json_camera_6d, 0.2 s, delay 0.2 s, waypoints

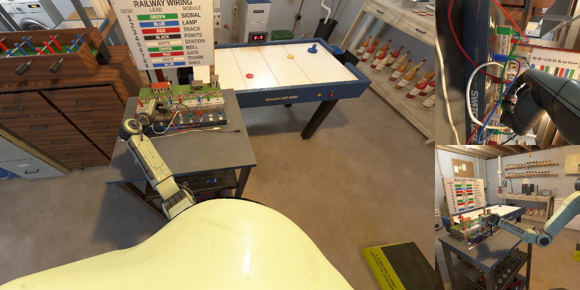R -233 -165 837, 73 -10 68, -48 -79 39, 0, tips 22 43 129, 26 68 132, 8 54 75, -14 52 67. Base. Camera 668, 0 -58 -81
{"arm": {"position": [-0.233, -0.165, 0.837], "rotation": [-0.496, 0.609, 0.619, -0.477, -0.786, 0.392], "gripper": 0.000, "thumb": [0.022, 0.043, 0.129], "index": [0.026, 0.068, 0.132], "middle": [0.008, 0.054, 0.075], "ring": [-0.014, 0.052, 0.067]}, "base": [0.000, 0.000, 0.000]}

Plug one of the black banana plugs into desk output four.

{"arm": {"position": [-0.236, -0.164, 0.837], "rotation": [-0.506, 0.607, 0.613, -0.471, -0.790, 0.393], "gripper": 0.001, "thumb": [0.023, 0.053, 0.124], "index": [0.026, 0.056, 0.125], "middle": [0.008, 0.054, 0.075], "ring": [-0.014, 0.052, 0.067]}, "base": [0.000, 0.000, 0.000]}
